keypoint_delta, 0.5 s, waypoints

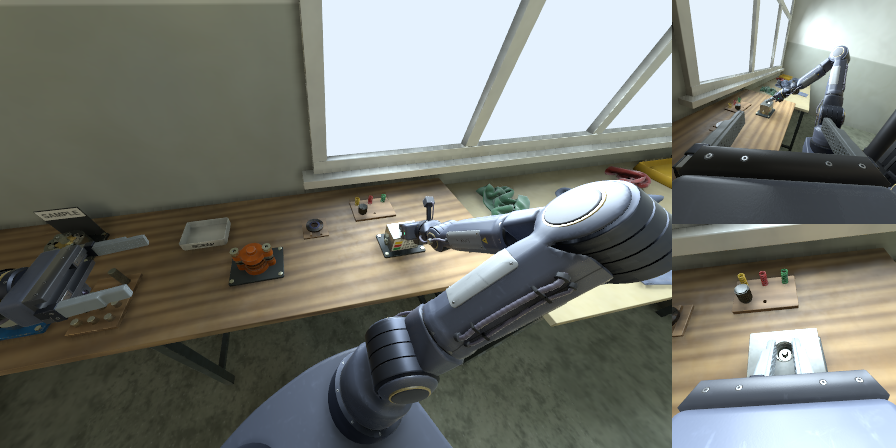R 246 574 539, -14 64 75, 98 0 18, 22. L -341 314 209, 92 7 39, 39 -12 -91, 110. Base. Camera 676, 0 72 69, 100 0 0

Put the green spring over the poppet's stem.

R495489543478496499516496507 L500500500
